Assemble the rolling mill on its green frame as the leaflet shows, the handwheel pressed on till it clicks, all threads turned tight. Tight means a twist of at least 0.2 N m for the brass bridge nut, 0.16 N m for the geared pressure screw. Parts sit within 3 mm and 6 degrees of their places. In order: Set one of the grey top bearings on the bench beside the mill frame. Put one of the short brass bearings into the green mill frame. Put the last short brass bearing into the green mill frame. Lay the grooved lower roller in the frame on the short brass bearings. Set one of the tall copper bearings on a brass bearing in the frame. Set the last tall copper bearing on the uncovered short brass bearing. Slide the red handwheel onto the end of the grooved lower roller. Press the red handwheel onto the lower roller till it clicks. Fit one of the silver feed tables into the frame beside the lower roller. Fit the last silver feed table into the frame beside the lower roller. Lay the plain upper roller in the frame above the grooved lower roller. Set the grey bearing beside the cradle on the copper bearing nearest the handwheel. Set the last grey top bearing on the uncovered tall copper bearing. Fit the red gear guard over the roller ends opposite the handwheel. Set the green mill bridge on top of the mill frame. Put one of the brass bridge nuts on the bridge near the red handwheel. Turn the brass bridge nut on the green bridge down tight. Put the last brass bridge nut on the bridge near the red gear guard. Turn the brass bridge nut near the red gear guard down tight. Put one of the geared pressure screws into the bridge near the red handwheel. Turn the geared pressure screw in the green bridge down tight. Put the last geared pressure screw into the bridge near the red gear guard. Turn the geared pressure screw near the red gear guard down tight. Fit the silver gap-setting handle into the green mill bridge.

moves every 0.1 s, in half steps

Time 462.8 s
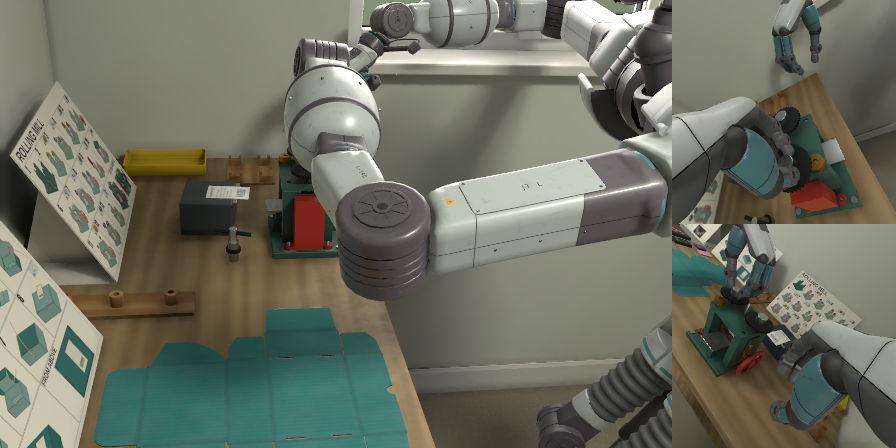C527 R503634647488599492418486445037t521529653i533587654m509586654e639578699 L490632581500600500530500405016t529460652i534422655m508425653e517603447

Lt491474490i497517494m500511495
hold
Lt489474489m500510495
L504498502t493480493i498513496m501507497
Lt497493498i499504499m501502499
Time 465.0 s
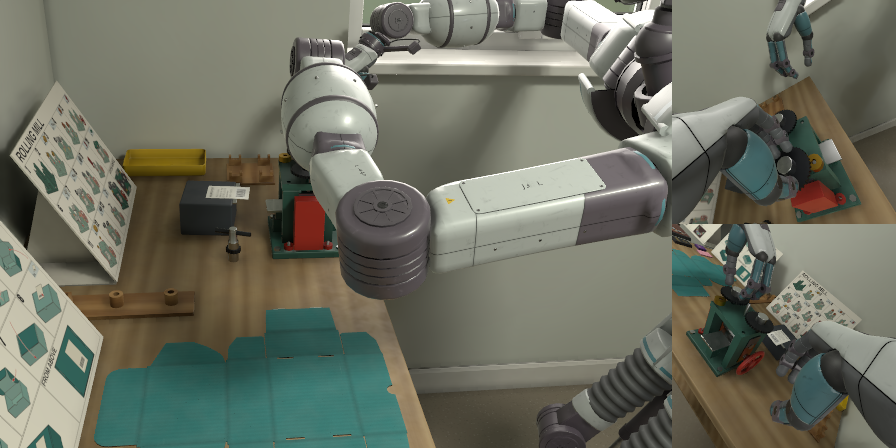C527 R503634647488599492418486445037t521529653i533587654m509586654e639578699 L490630581501600500527500404038t522471653i534413655m509412654e517602447

L479466492500502500500i500501500
L459478483500506500500t500491498i499504499m500503499
L436496476500512500500t500499500i500501500m500502501
L421512471500516500500t500497499i500502499m500501500
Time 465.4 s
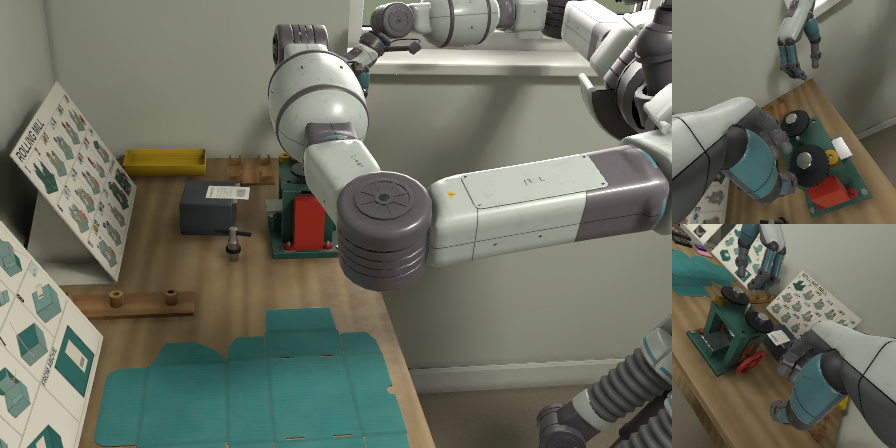C527 R504634648488599492418486445037t521529653i533587654m509586654e639578699 L482625578501600500522500402030t522466652i533416654m509414654e517600447

L412528466500524500500t500504501i500499501m500500501e499510508
L407536464501532502500e497512518
L412548466501536502500
L423558469498534501500
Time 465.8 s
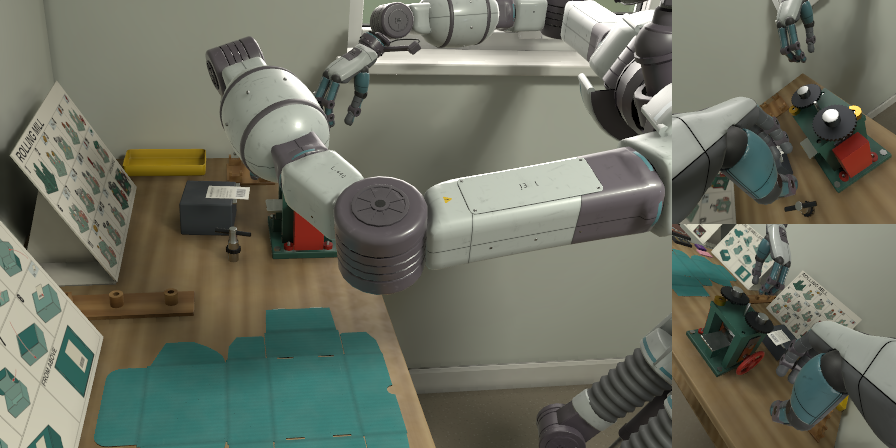C527 R504634647488599492418486445037t521529653i533587654m509586654e639578699 L462633571501600501500501400034t522469653i534415655m509414655e516604452

L441566478498526501500
L458566486498518501500
L475562490498512501500
L488552495500508503500e502516509
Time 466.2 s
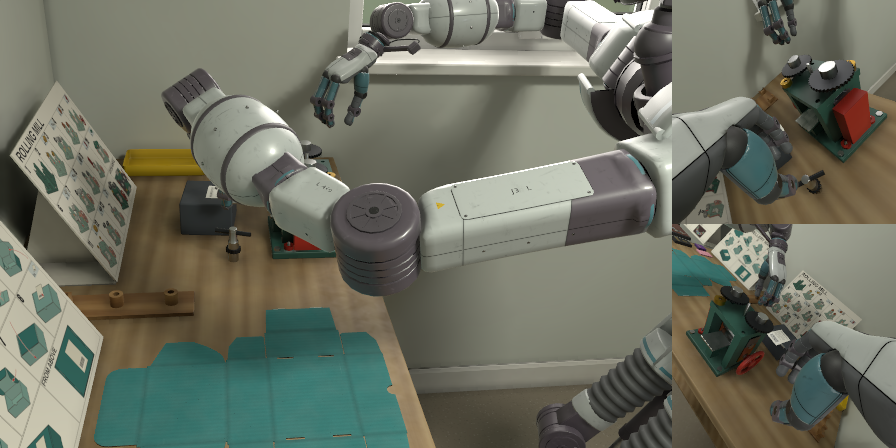C527 R503634648488599492418486445037t521529653i533587654m509586654e639578699 L452647567501600501484501401034t522469653i534415655m509414655e516610459

L495542497
L499532498498502501500
L500518500
hold
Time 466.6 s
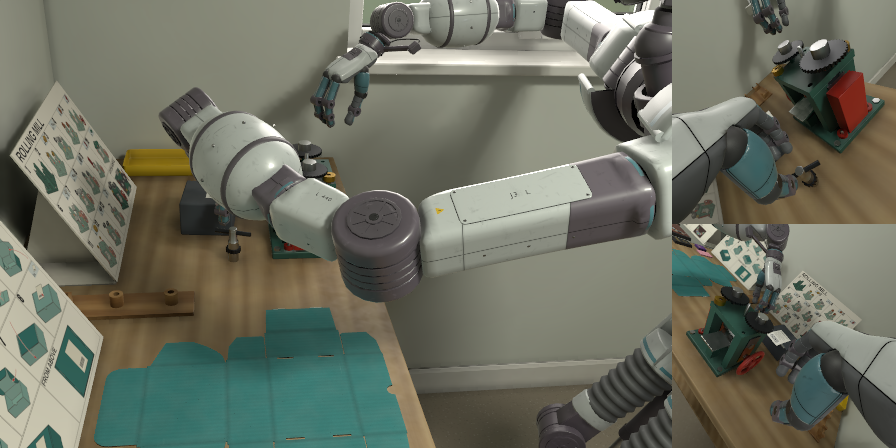C527 R504634647488599492418486445037t521529653i533587654m509586654e639579699 L452654567500600501482501402034t522469653i534415655m509414655e517612459

hold
hold
hold
L505510496
L508522493
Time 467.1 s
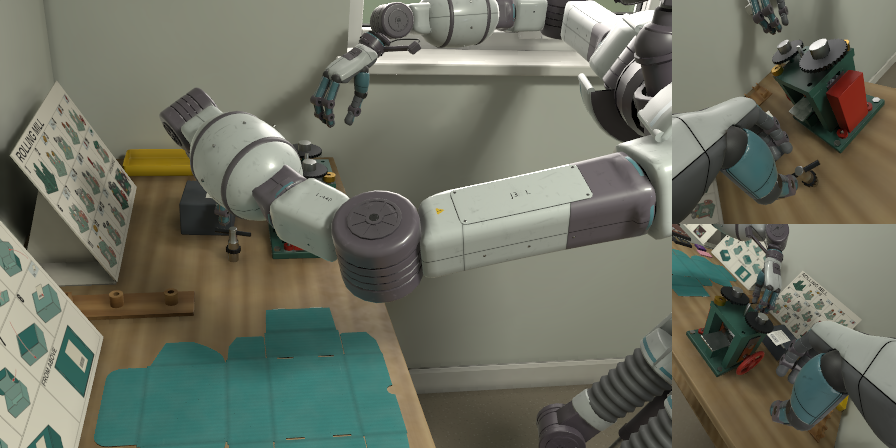C527 R504634648488599492418486445037t521529653i533587654m509586654e639579699 L452655566500600500482500402034t522469653i534415655m509414655e517613459

L509532492500498500500
L509534492
L507532496
L503526500
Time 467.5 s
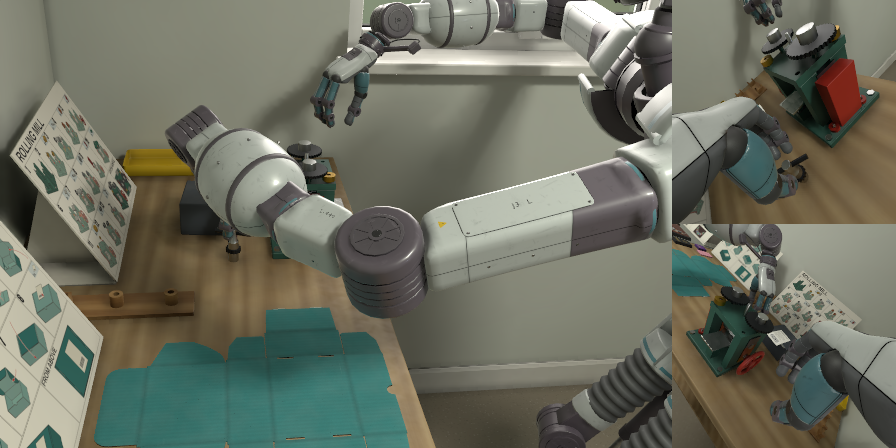C527 R503634647488599492418486445037t521529653i533587654m509586654e639579699 L454662565500600500483500402034t522469653i534415655m509414655e519617457

L501522502
L500516500
L500508500
hold
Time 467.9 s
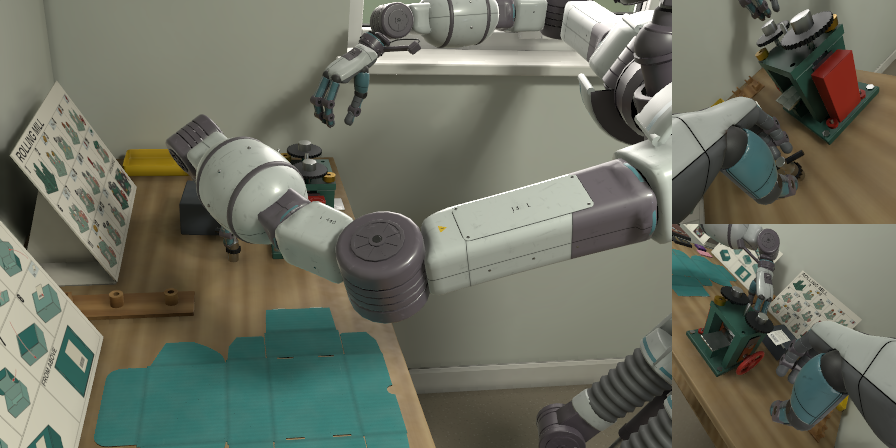C527 R503634648488599492418486445037t521529653i533587654m509586654e639579699 L454665565500600500483500402034t522469653i534415655m509414655e519619457

hold
Lt500496500i500505500m500504500
Lt500494500i500507500m500506500
Li500507500m500506500
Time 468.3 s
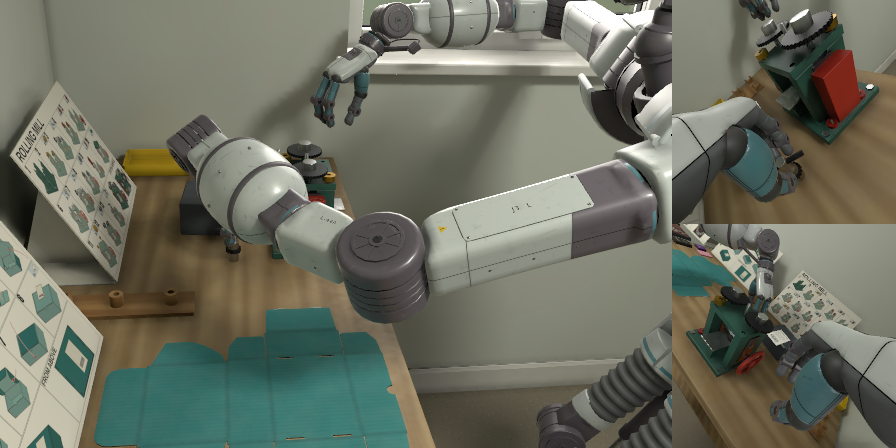C527 R504634648488599492418486445037t521529653i533587654m509586654e639579699 L454665565500600500483500402025t522465653i534421655m509419655e519619457

Lt500496500i500507500m500506500
Lt500496500i500507500m500506500
Lt500496500i500507499m500506500
Lt500495500i500508499m500506500
